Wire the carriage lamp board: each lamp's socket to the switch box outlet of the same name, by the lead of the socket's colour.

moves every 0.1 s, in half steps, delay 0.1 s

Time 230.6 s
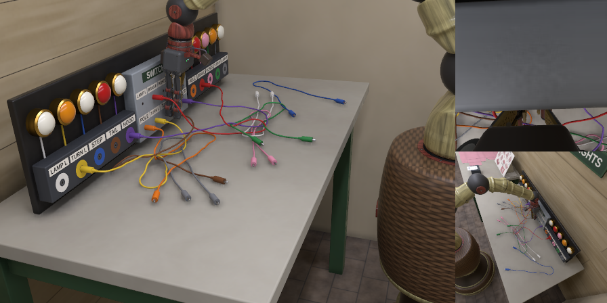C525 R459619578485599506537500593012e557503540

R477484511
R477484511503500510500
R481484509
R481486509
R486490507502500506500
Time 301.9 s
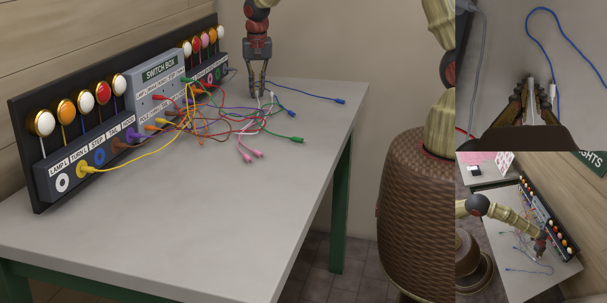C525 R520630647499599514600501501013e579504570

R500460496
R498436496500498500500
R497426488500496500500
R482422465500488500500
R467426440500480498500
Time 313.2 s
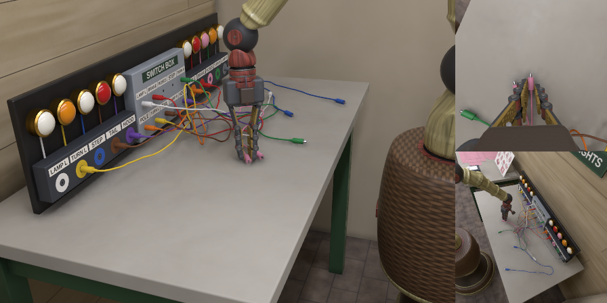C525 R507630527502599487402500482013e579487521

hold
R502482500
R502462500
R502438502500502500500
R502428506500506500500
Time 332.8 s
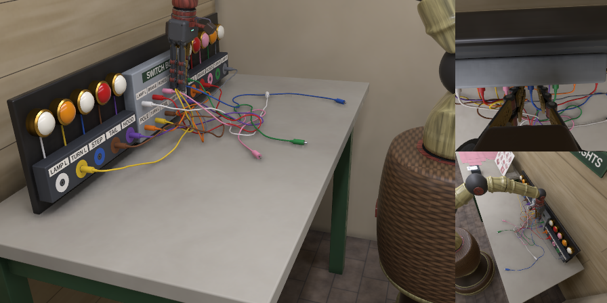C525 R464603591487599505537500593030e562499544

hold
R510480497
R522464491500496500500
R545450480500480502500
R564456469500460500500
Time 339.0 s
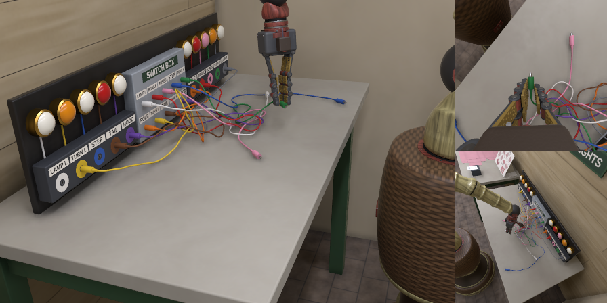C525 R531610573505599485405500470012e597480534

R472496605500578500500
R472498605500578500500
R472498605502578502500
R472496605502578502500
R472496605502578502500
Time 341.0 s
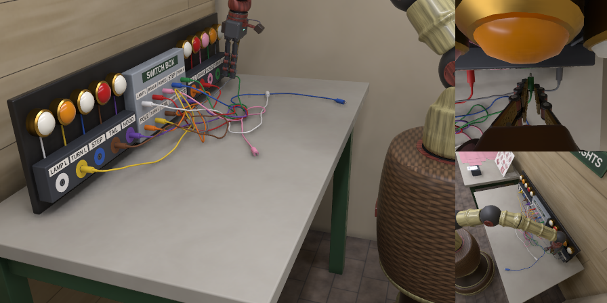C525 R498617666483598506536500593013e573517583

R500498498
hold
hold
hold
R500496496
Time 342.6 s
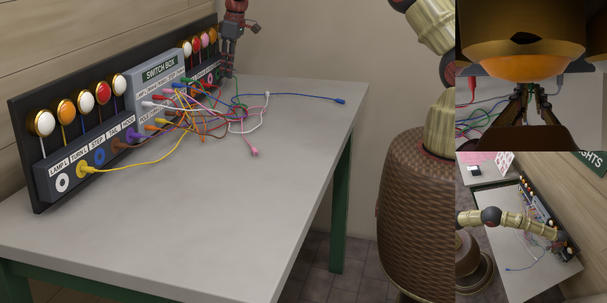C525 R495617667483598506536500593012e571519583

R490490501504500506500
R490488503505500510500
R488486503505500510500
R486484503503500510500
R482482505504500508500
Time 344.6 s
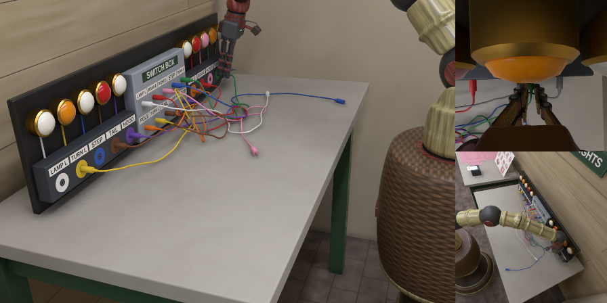C525 R494617667478597508536500593012e572518583

R500498496
hold
hold
R500496498
hold
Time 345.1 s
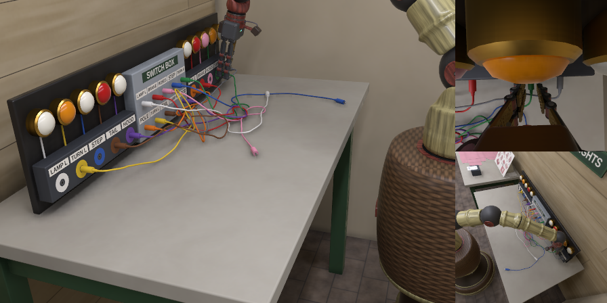C525 R494617667478597508536500593029e572518583

hold
hold
R508480494
R519466491500504500500
R537450484500516498500
R553452475498530498500
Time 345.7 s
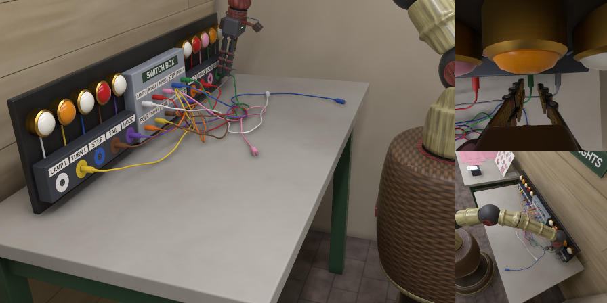C525 R496614667478597509538500592030e574515582

R562468469498548498500
R564494467496564496500
R564510465494572494500
R562512467494572496500
R564510467494572496500
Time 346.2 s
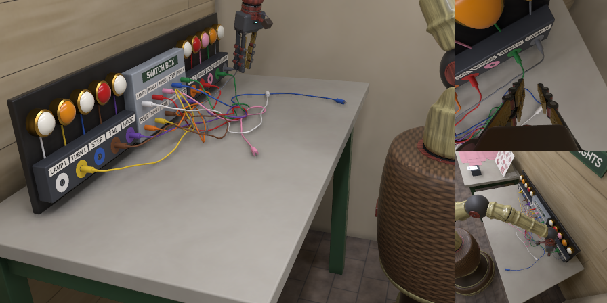C525 R511610659487598515578501563030e581503573

R566510467494572496500
R560510469494568498500
R554512471496560498500
R541508476496548498500
R531506482496536500500
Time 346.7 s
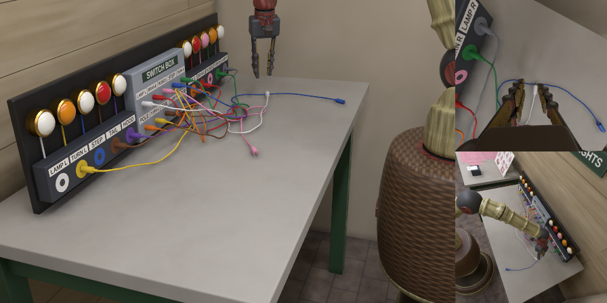C525 R526614651498599515600500509030e585497567

R519500491498522500500
R510500495
hold
R500496496
R500494496500500500500
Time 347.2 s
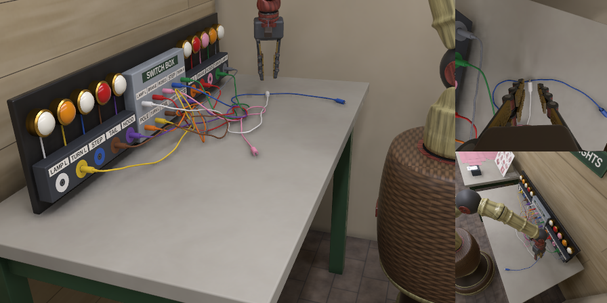C525 R530615650500599514600500496030e586496567

hold
R502500496
R501512490
R497528480
R495546474
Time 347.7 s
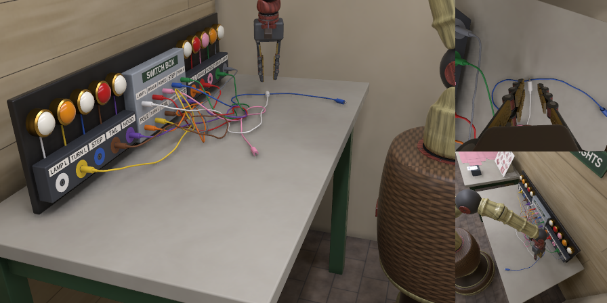C525 R530617649500599514600500496030e586496567

R495558474500498500500
R497554482
R499540490
R502518496
hold
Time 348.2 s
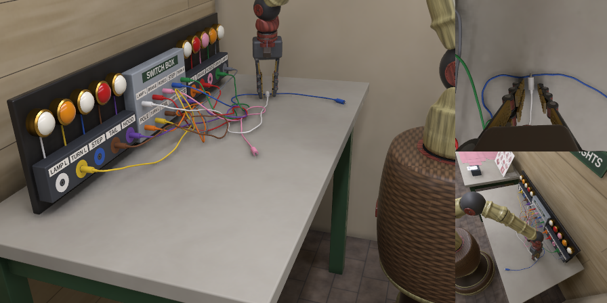C525 R528630645500599514600500497030e583500568

R502500498
R502500498500500500477
hold
hold
hold
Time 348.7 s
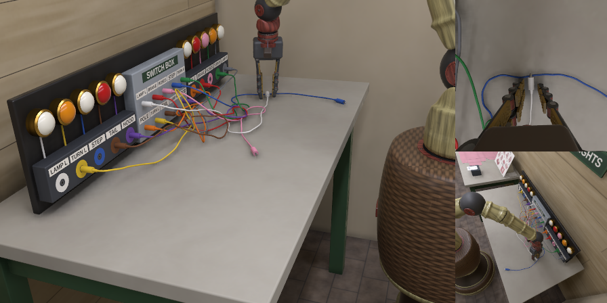C525 R528630645500599513600501496030e583500568

hold
hold
hold
hold
hold
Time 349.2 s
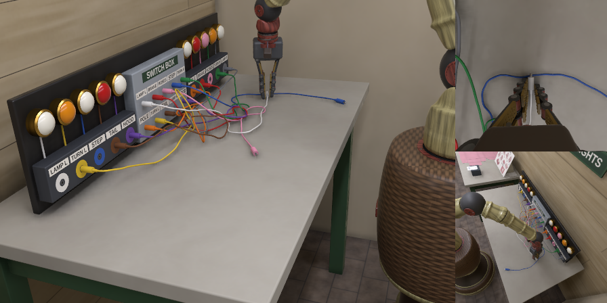C525 R528630645500599513600501496013e583501568

hold
hold
hold
R502480498
R502460496
R496432492
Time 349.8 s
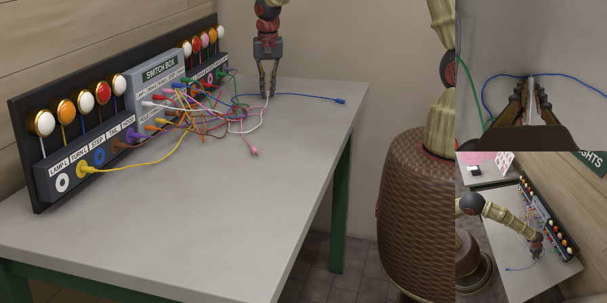C525 R529628645500599513600500496013e583500568

R491418479500496500500
R476414455500492500500
R462418430500486498500
R451426409502482498500
R445438399500480500500
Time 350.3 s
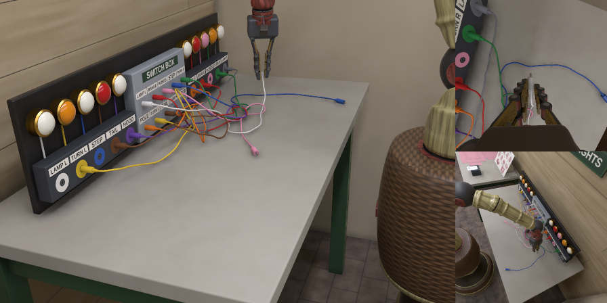C525 R522609634499599515600500504013e587491558

R446458389498478500500
R446474387498478500500
R446488383500478500500
R446494381500476502500
R448498379498476502500
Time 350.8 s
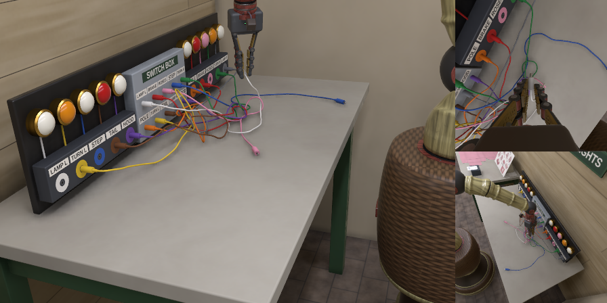C525 R508601606497599515597499523013e587484543

R448496379498476502500
R446496381500476500500
R446496381500476500500
R448498381498478502500
R448498381498478502500
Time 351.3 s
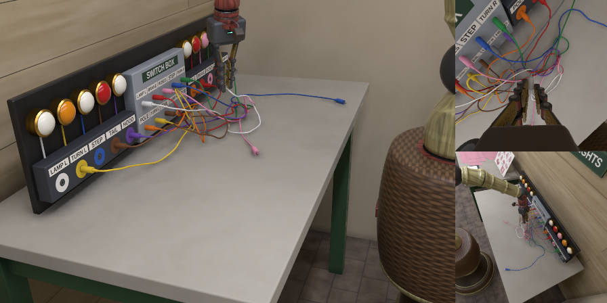C525 R494601576494599515590499543013e584483531

R448498381498476502500
R448496381498476502500
R448496383498476502500
R448496383498476502500
R448496383498476502500
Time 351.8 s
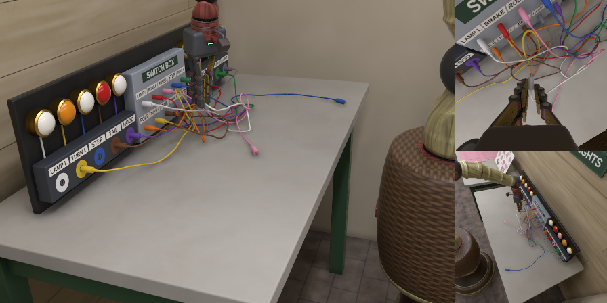C525 R480601545490599514579499561013e579483520

R448496383500478502500
R448496383500478502500
R448496383498476502500
R448496383498476502500
R448496383498476502500
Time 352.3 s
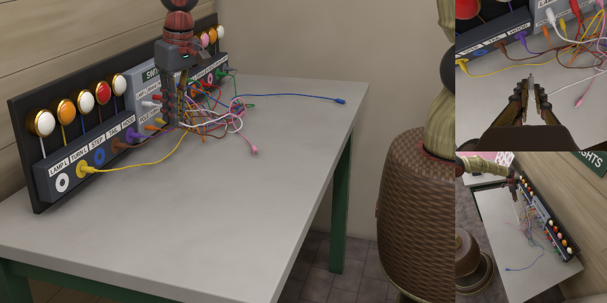C525 R465601515487598512565499576013e571487510

R446496385498476502500
R442500387498478502500
R433506396500478502500
R421514406500478502500
R408524419498480502500
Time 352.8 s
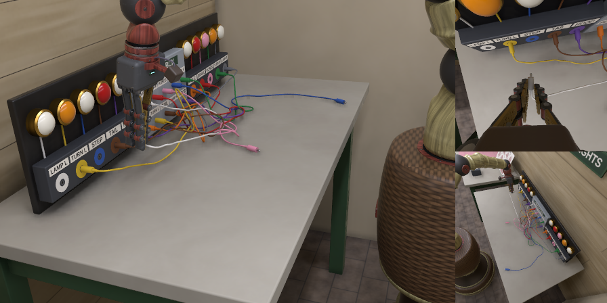C525 R449602486485598510548499588013e559496499

R401530433498482502500
R405538449498484504500
R416544463498488504500
R439544481
R462538496500496504500
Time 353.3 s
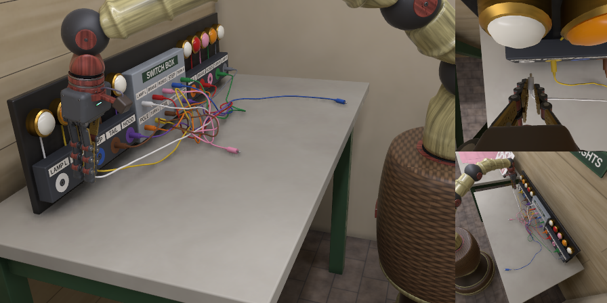C525 R425613472485599507536499593013e538519490

R486520503
R498504504
R502496500
hold
hold
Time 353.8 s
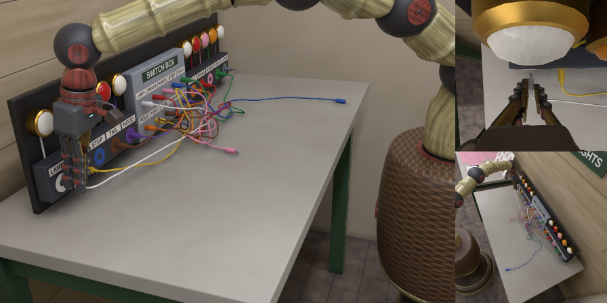C525 R421617472483598507535500594013e534525490

hold
hold
R502496506
R497496510
R495496510
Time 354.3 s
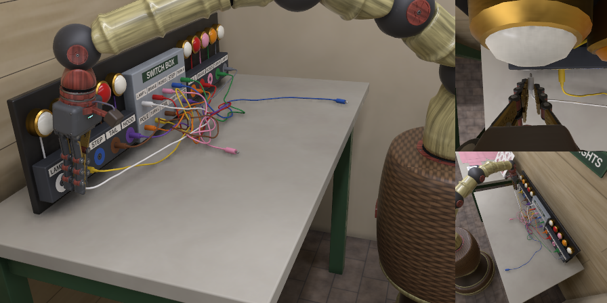C525 R421617472483598507535500594013e534526490

R494496506
R494494504
R494492504
R494490506500500504500
R494490506500500508500
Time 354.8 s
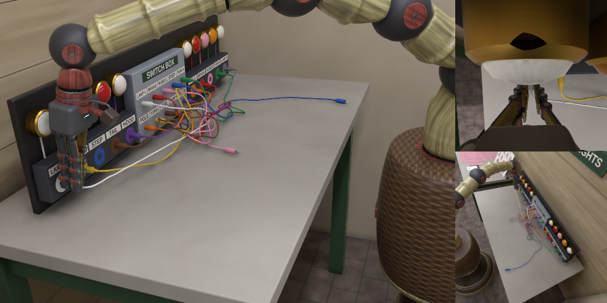C525 R419617473483598507535500594013e532528490

R492488506501500510500
R490486505503500510500
R488486507
R486484507502500508500
R483482509
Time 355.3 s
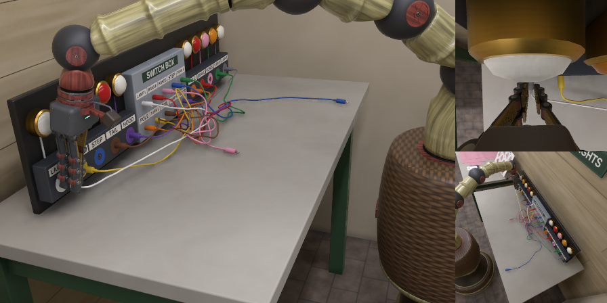C525 R418617474480598508534499594013e533527490

R483482509501500510500
R483480509
R481480509
R481484509
R483486509
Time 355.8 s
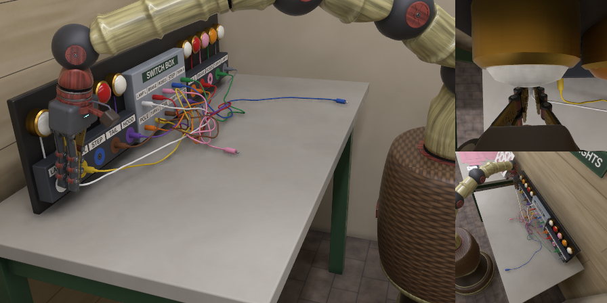C525 R417617474479598508534500594013e533528490

R486488507
R490490505500500506500
R494492504
R498494504500500504500
R502496502
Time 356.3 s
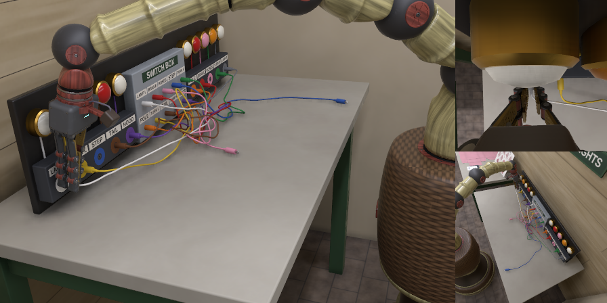C525 R417617474479597508534500594013e533528490

R506498500500500502500
hold
hold
R504498502500500500517
hold
hold
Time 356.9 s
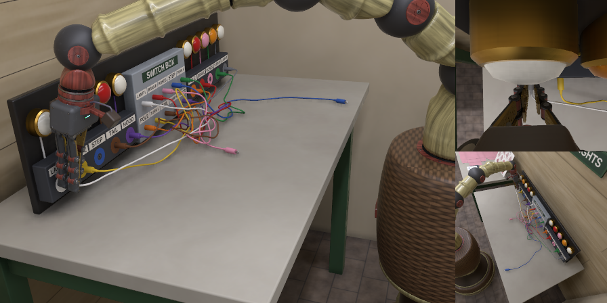C525 R417617474478597508534500594013e534526490

hold
hold
R502494502
R502494502
hold
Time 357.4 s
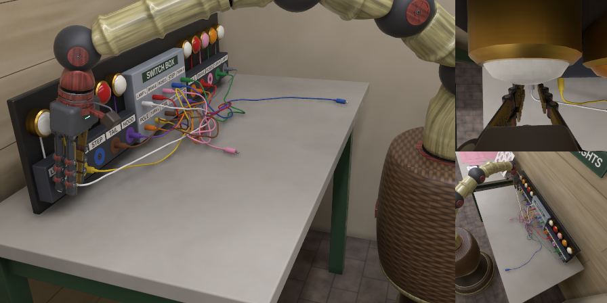C525 R417617474478597508534500594030e534526490

hold
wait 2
R506496504
R506496506
hold
hold
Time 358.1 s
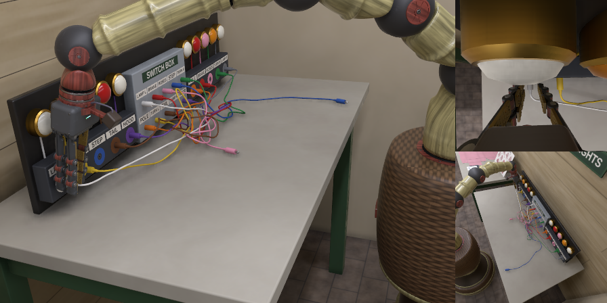C525 R418617475478597508534500594030e534526491

hold
R512478499
R524462497500498500500
R550444501500484500500
R578446510500466498500
R603460525500446498500
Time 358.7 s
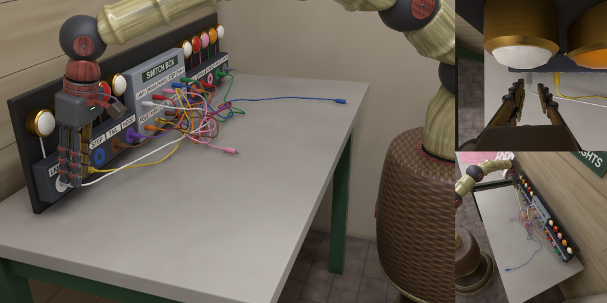C525 R422612474478597507530500595030e539518491

R614482540500430496500
R612496550500422496500
R599500553500420496500
R583500560502420496500
R571498566502418494500
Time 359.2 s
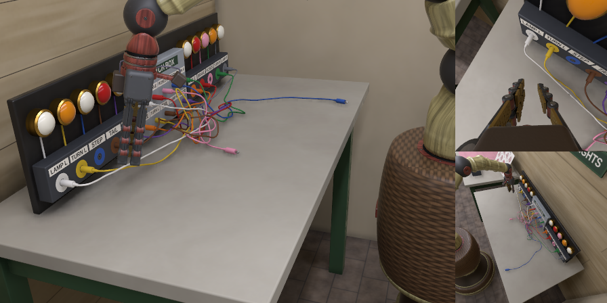C525 R448607484479597494472500596030e559496501

R562496569504418494500
R558498571504418496500
R556498573502420496500
R554496573502420496500
R554496573504420498500
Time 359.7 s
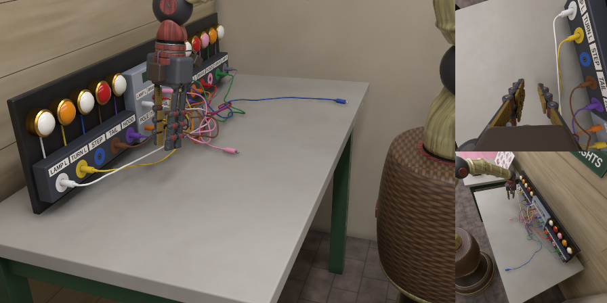C525 R465607501489598484415500553030e566491511

R558498571504420498500
R562498571504420498500
R566498570504418498500
R571496568504418500500
R575500564504420500500
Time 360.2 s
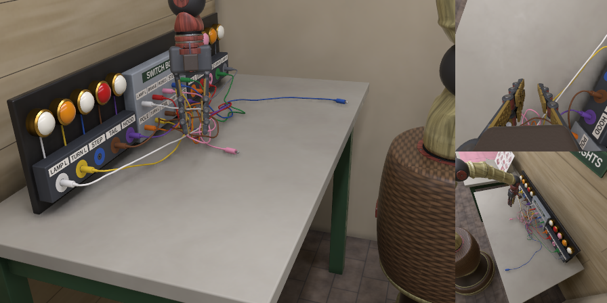C525 R479607519502599483401500485030e571489518

R573510562504424500500
R567524558504430500500
R554532547504444500500
R538532534502458500500
R523522519502476500500
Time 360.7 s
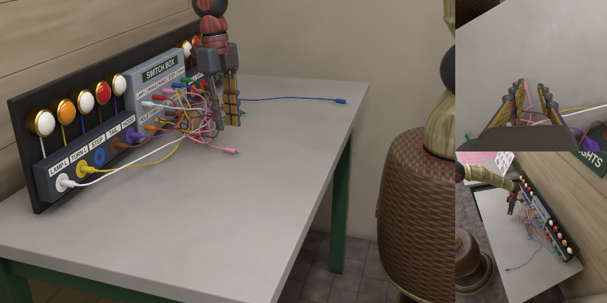C525 R497611533510599489429499429030e577486522

R512510509
R504500502502498500500
hold
hold
hold
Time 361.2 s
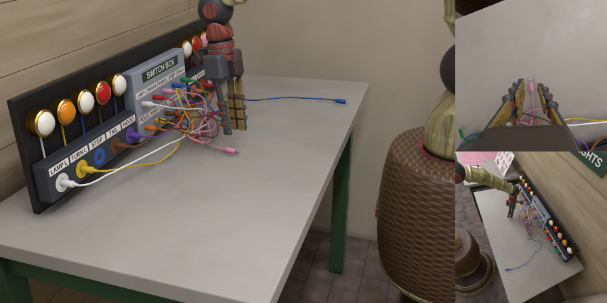C525 R499615535511599492438500422030e577487522

hold
Re484498503
hold
hold
hold
R502496500
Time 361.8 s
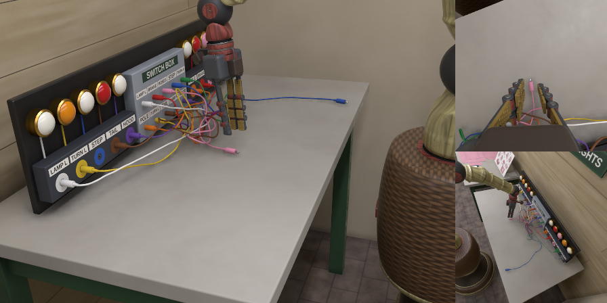C525 R499615535511599492438500422030e577486522

R500500502
R494512506500496500500
R487528511500490500500
R483548515500486500500
R483558515500486500500
R491554510
